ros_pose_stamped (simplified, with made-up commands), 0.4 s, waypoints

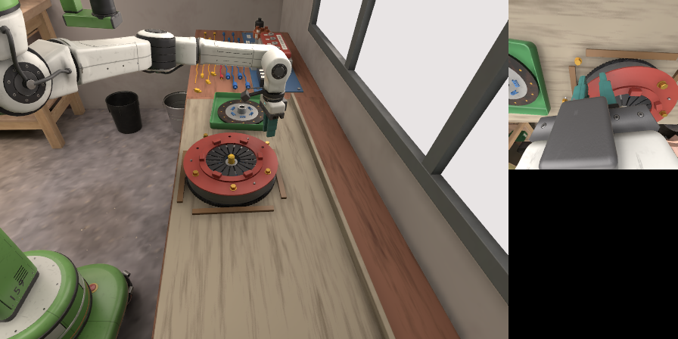R 820 356 136, 0 -1 -100, 33 -95 0, 24. Base. Camera 734 -451 696, 4 73 -68, 100 0 6
pose: {position: {x: 0.8203, y: 0.3565, z: 0.1356}, orientation: {x: 0.986, y: 0.166, z: -0.001, w: 0.003}}
gripper: {position: 0.0239}
base: {forward: 0.0000, left: 0.0000, turn_left: 0.000}

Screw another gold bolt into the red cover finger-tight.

pose: {position: {x: 0.8226, y: 0.3910, z: 0.1154}, orientation: {x: 0.827, y: 0.562, z: 0.000, w: 0.002}}
base: {forward: -0.0001, left: 0.0001, turn_left: 0.000}
